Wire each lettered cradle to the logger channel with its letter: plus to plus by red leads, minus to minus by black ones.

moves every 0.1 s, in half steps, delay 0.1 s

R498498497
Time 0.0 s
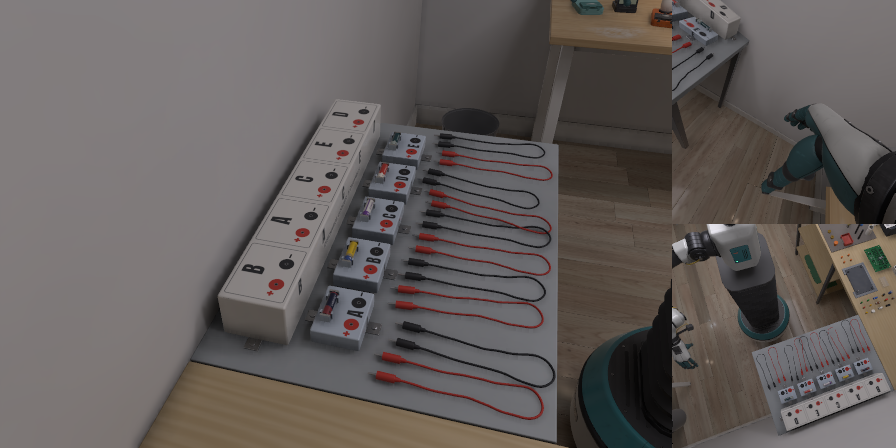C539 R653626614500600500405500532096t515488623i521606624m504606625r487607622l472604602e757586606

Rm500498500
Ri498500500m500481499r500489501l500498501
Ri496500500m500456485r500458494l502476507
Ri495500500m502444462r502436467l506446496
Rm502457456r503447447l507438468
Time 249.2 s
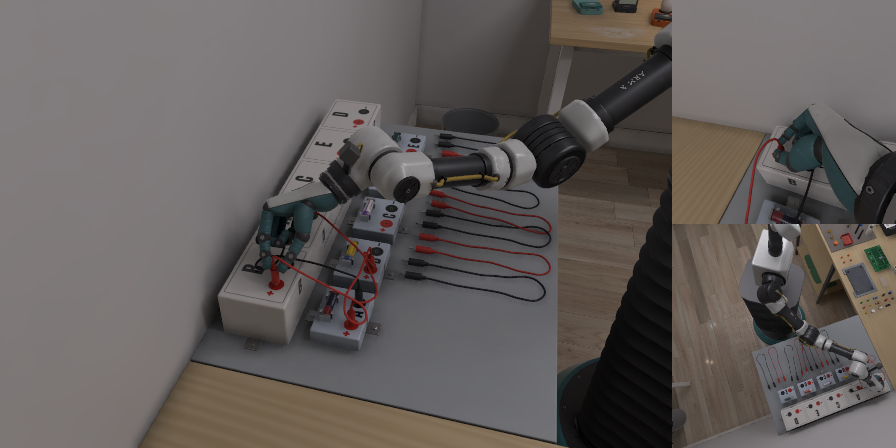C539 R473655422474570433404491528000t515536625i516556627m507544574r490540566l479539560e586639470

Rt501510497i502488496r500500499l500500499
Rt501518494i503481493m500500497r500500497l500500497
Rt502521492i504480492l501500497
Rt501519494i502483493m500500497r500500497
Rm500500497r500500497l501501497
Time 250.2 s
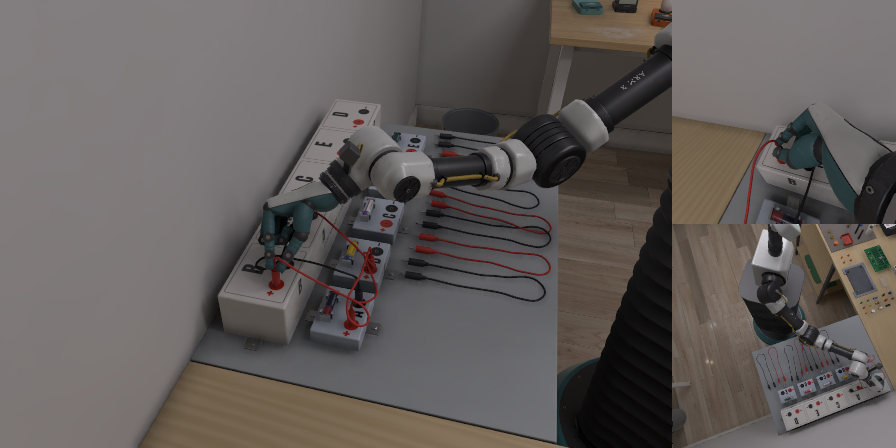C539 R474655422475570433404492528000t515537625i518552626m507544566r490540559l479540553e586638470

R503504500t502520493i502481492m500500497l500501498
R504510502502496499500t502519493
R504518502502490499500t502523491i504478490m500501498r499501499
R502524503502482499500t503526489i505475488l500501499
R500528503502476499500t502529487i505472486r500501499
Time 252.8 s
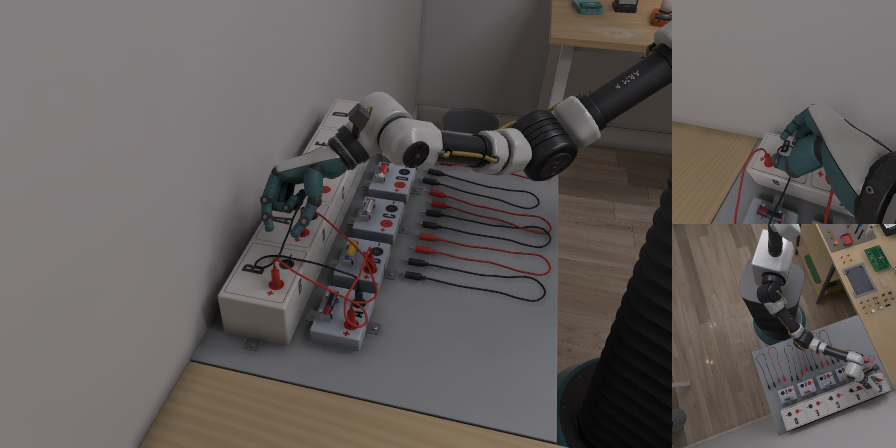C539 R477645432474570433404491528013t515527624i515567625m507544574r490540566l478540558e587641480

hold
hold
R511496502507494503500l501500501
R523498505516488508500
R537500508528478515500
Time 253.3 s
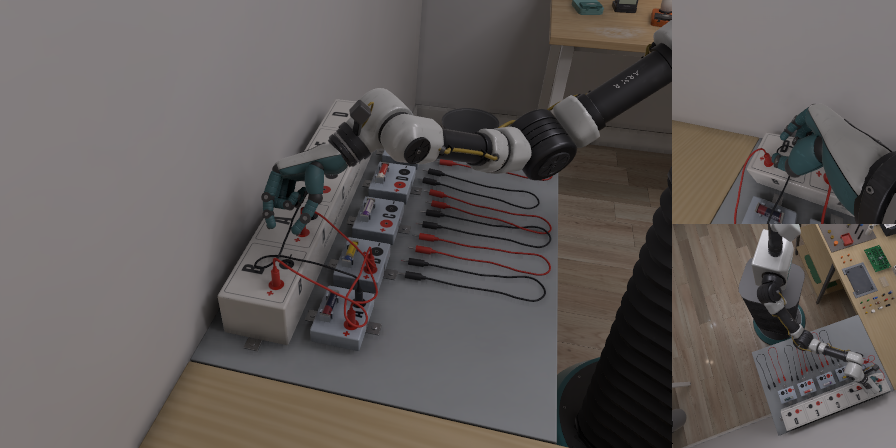C539 R479645432475573436404488523013t515527624i515567625m507544574r490540566l479539560e587642482

R551504510540470521500
R559504510544466523500
R562506507545464525500
R562506507546464523500
R562506507548464525500
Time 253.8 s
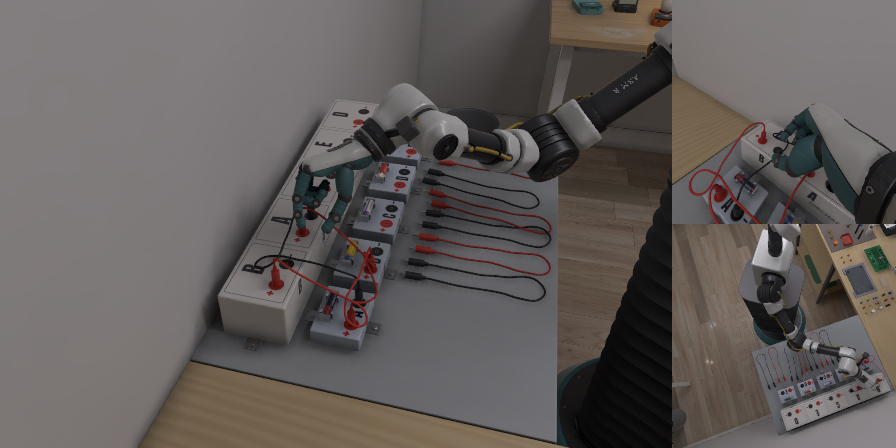C539 R493648436474588460407466486013t515527624i515567625m507544574r490540566l479539560e593650490

R560506508546464523500
R563508509546462523500
R563508509546462523500
R563512509546464523500
R565518508548464525500
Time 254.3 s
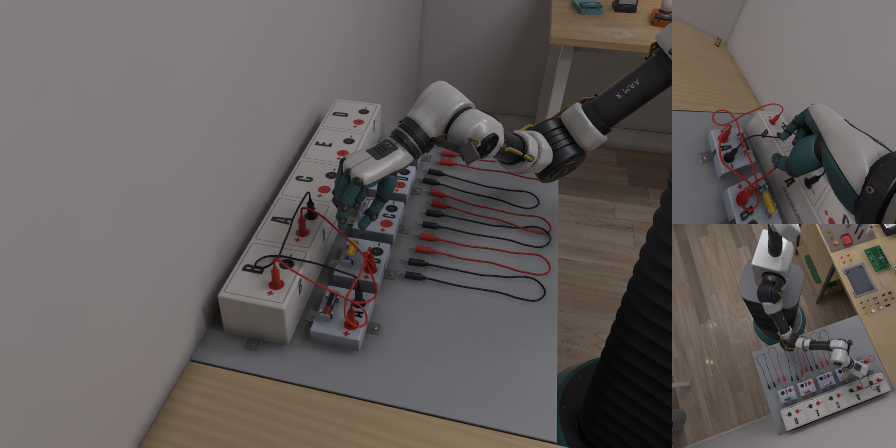C539 R508651439463592488427463443013t515527624i515567625m507544574r490540566l479539560e600656497

R565522508546464523500
R563530509546464523500
R561540510546464523500
R564556510546464523500
R561564510544466523500
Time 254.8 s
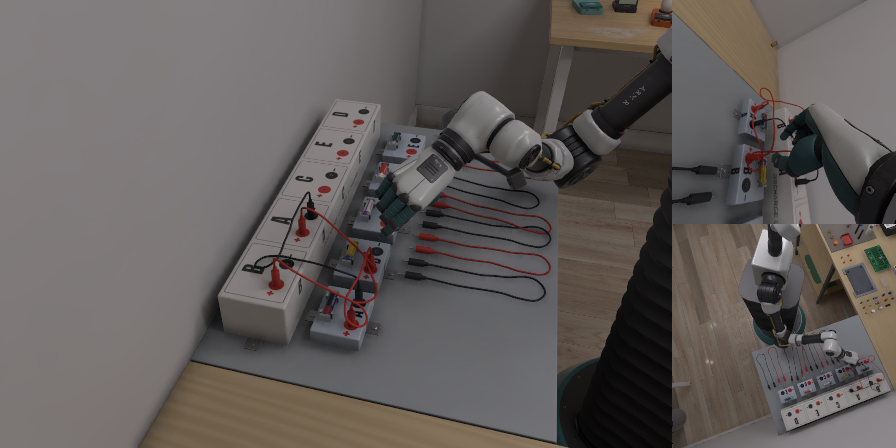C539 R523661443444582510457482411013t515527624i515567625m507544574r490540566l479539560e613664501

R553564509538472519500
R539558506531478515500
R527548503519484509500
R516540501511490505500
R508528501
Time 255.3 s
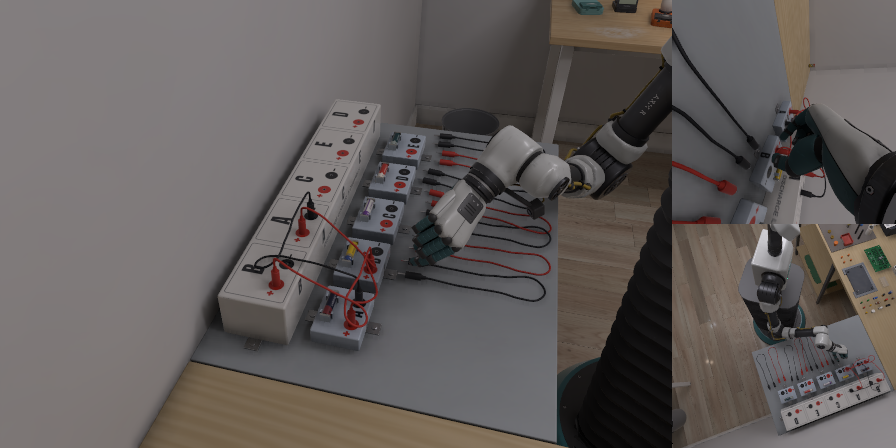C539 R532675444432571517476499403013t515527624i515567625m507544574r490540566l479539560e627670502

R503516500
R502506499
hold
hold
hold
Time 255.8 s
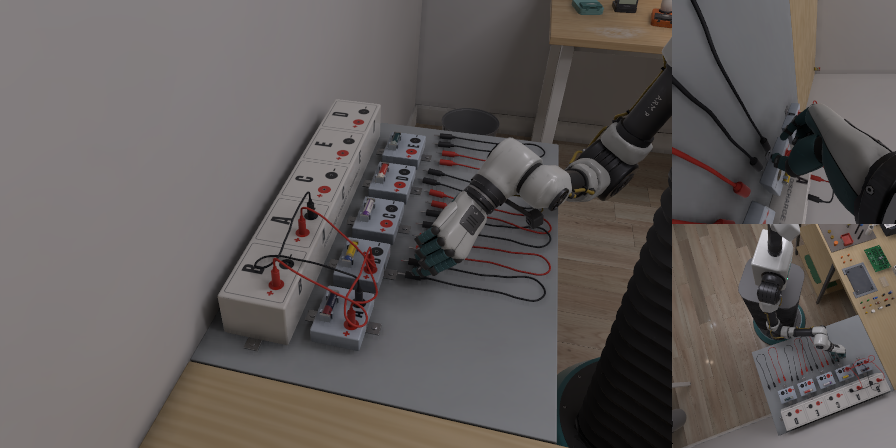C539 R532677445432571517476500403013t515527624i515567625m507544574r490540566l479539560e629670502

R498508497501502502500
R494520495501506502500
R494524495
R496522498
R500520500
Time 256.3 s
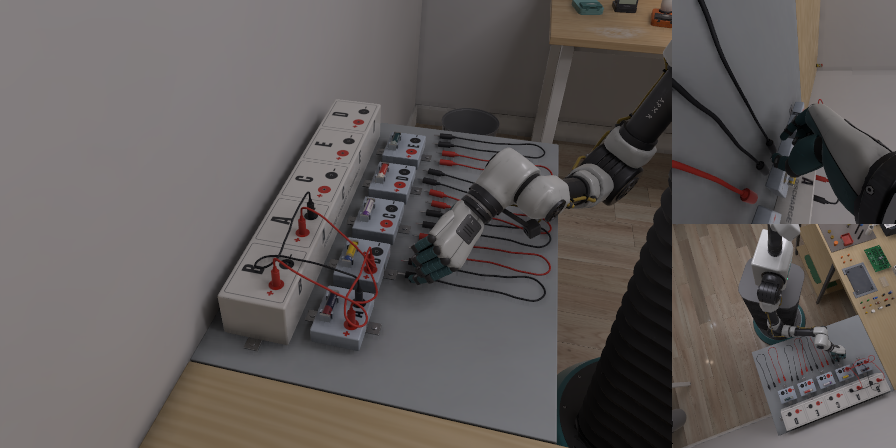C539 R531682444432571519473500404013t515527624i515567625m507544574r490540566l479539560e630671500

R503516500498502501500
R502508499
hold
Rt501500500
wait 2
R502502499t501505500i500496500
hold
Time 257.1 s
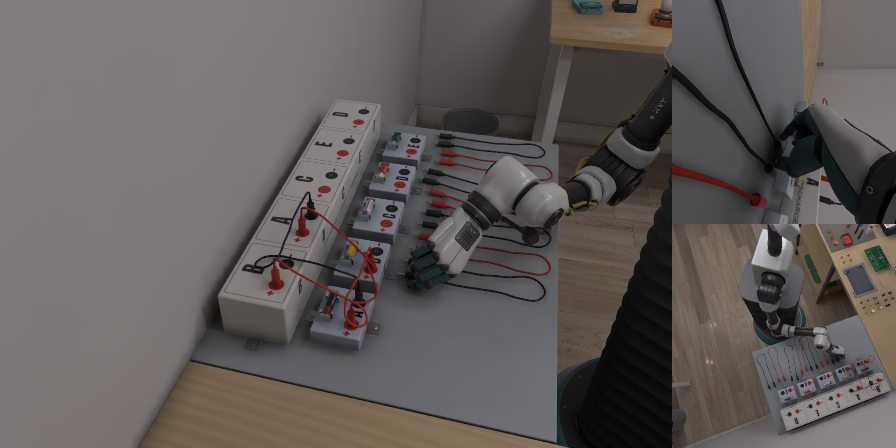C539 R531685444432570519472499404013t514527624i515566625m507544574r490540566l479539560e632671499

Ri500496500
Rt501505500i501494500
R501504502502500499500
Rt501504500i501493500
R501504502t501504500i501492499
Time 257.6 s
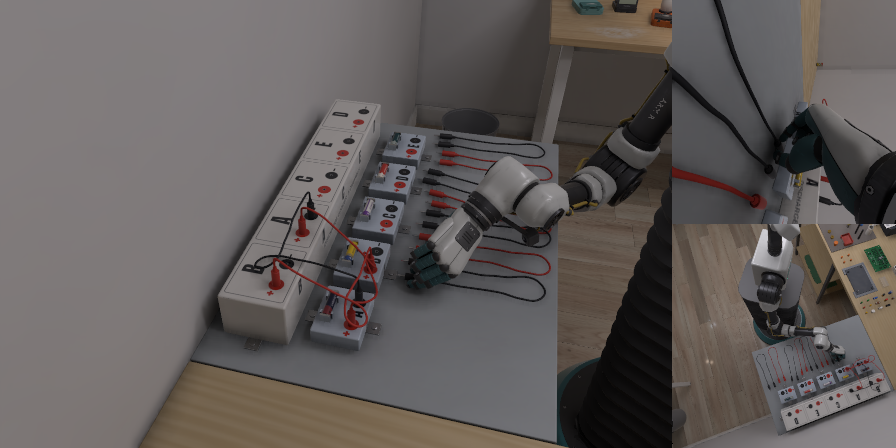C539 R531684444431570519472499404004t514534624i515563626m507544574r490540566l479539560e632671499

Rt500504500i501491499
Rt500504500i501490499
Rt500503499i501492498
Rt501510496i502487495m500500498r500500498l500500498
Rt502516494i503481492m500500497r500500497
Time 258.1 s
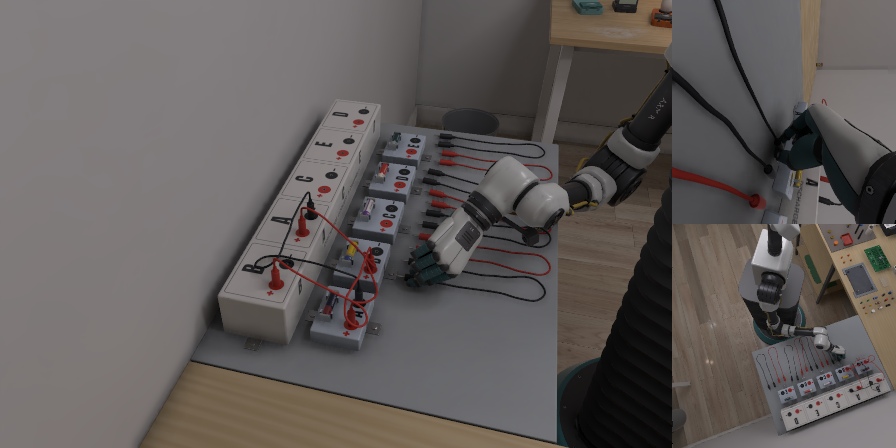C539 R531684444431570519473499404001t514536625i515560627m507544574r490540566l479539560e632671499

Rt503517494i504480492l501500497
Rt502516494i504479492m500500497r500500497
Rm500500497r500500497l501500498
Rm500500497l500500498
Rm500500497r500500497l500500498
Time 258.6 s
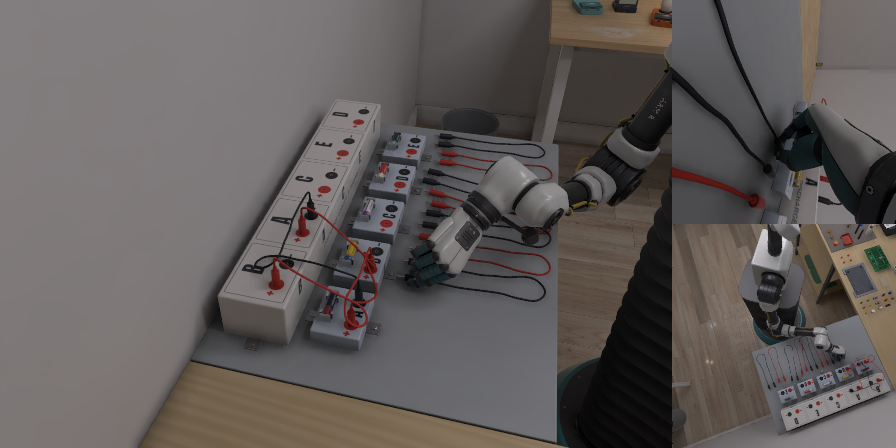C539 R530684444431570519472499404000t515538624i517560626m507544569r490540562l479540556e632671499

R504502502
R504494502m500500497r500501497l500501498
R504478502496500491500
R501460502486500481500i502480492m500500497r500501498l500501498
R502450503472502471500t502515495i501482493m500500497r500501498l500501498
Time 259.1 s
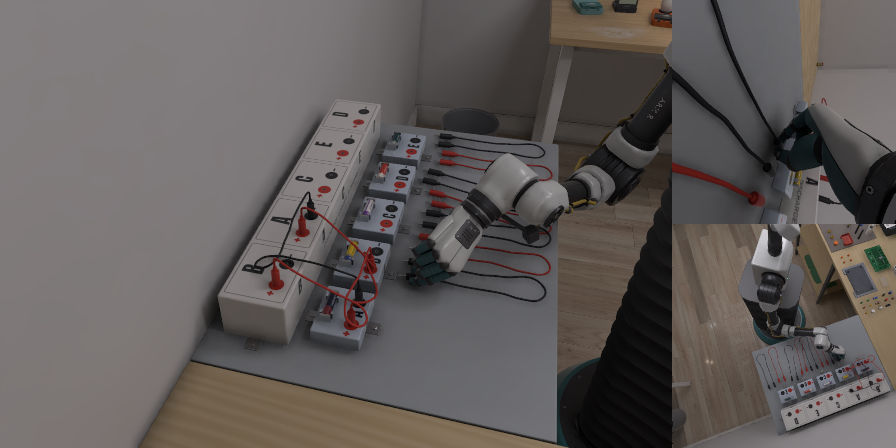C539 R531682444434573517472498404000t515537624i518559626m507544565r490540558l479541553e628670502

R505454506459504463500t502513496i501484494m500501498
R507462510452508461500t502508498i501489497m500501498r499501499
R507466510449512463500t502510497i502488496r499501499l500501499
R505470511445518465500t501513496i502487496r499502499
R501476512447522467500t501512496i502489496
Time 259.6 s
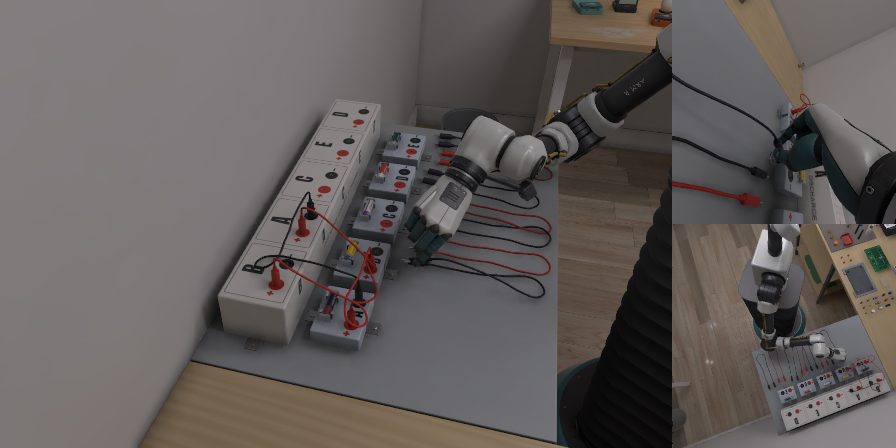C539 R532673445460591488461472412001t516536625i516558626m507545562r490542556l478542551e615654528

R497482512448526469500t500510497i501491497
R492486513451530469500t500509497m500500501
R491488514452536471500r500500501
R489490515455538471500l500499501
R489492513457540472500t501510497i502490497
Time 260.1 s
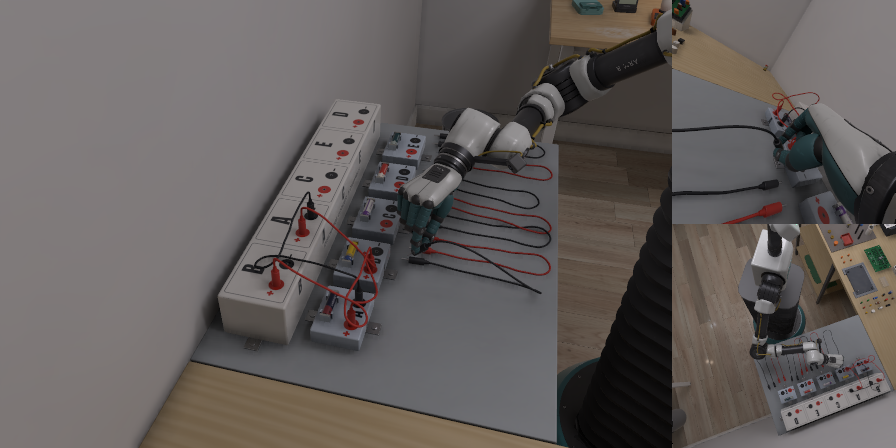C539 R531669448477587455431453445001t516536624i516558626m507545563r490543556l478542551e615644541

R488494514459544470500t501509497i502491497
R485496513462546471500t501510497i502490497l501500500
R483496514465548471500t500509497i501491497
R481494514469552471500
R478492514473552470500
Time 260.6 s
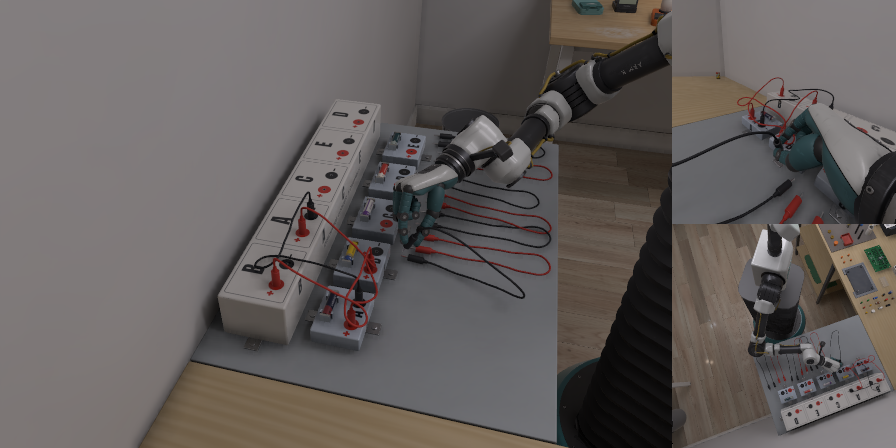C539 R527668451476574437407463493001t515536624i516559626m507545563r490543557l478542551e620650538

R472492515476554470500t501510497i501490497
R466492517478556469500t501509497i501491497
R464498516482552471500t501511497i502489497
R466504515489546474500t501512496i502487496r500500499
R475510510493534480500t502514495i503486495
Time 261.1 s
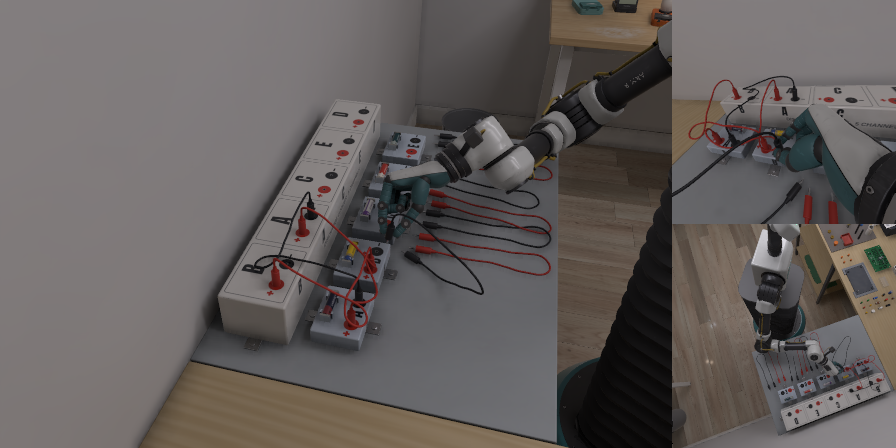C539 R518667456465569437409492542001t515536624i516559626m507545563r490543557l478542551e618659524

R488510504t502515495i503484494
R498508501t501513496i502486495
Rt500508498i500491497m500500499l500500499
hold
R502496499500502500500t501509497m499500500l501500500
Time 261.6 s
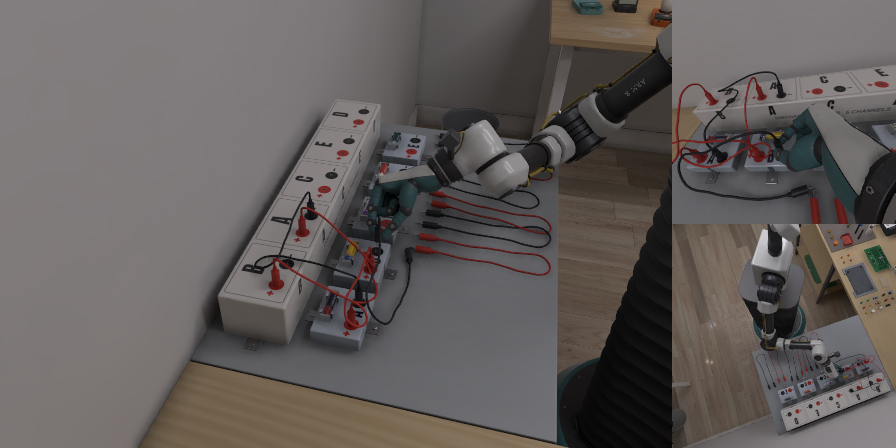C539 R515670457462570439414498551001t515535625i516558626m507545563r490543556l478542551e617660520

Rl500500501
R502498499500500500500
hold
hold
R502504499499500498500
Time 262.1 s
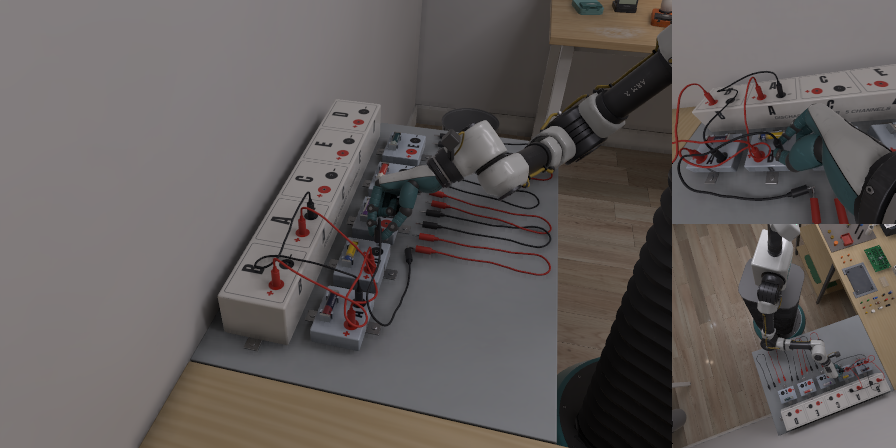C539 R515670457462570439415499552001t515536624i516558626m506545563r490543556l478542551e618660520

R500514500495500496500
R500514500
R500510500
R502504499
R502502499
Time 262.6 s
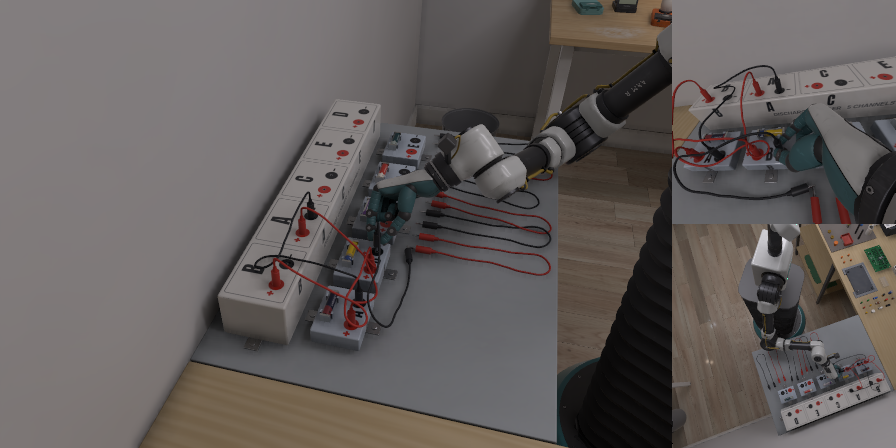C539 R515673457463569438415501552001t515536624i516558626m506545563r490543556l478542551e618661520

hold
hold
hold
hold
hold
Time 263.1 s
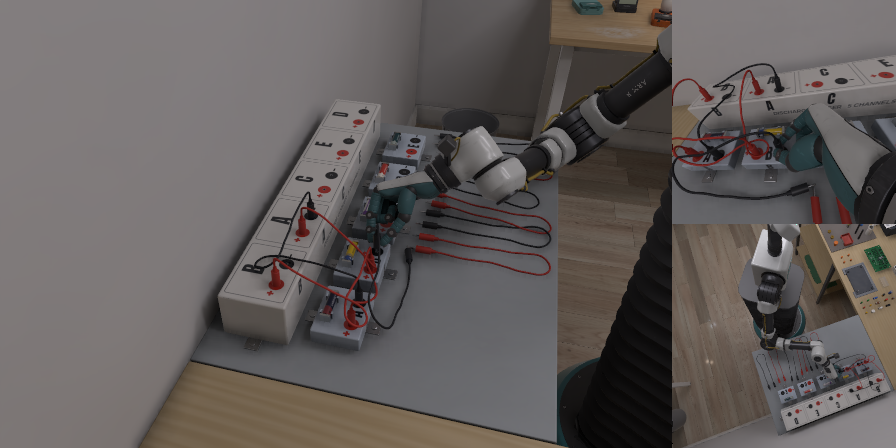C539 R515674457463569438415501552001t516536624i516558626m506545563r490543556l478542551e618661520

R502500499
hold
hold
Rt500511497i502490497
Rt500513496i502488496l501500500
Rt500514495i502486495
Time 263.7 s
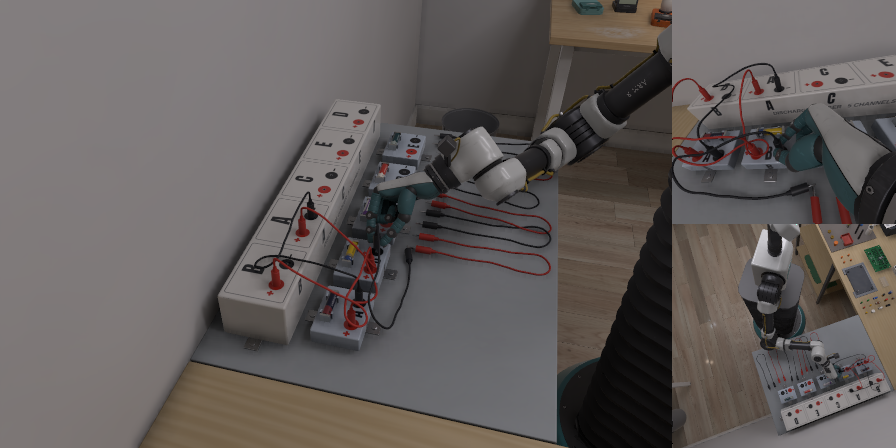C539 R515674457463569438415501552001t516536624i516558626m506545563r490543556l478542551e618661520

R502500499500490500500t501521492i503480492
R500504500500476503500t502525490i505476490
R498504501500466503500i505475489
R497504502500462500500t502524490
hold
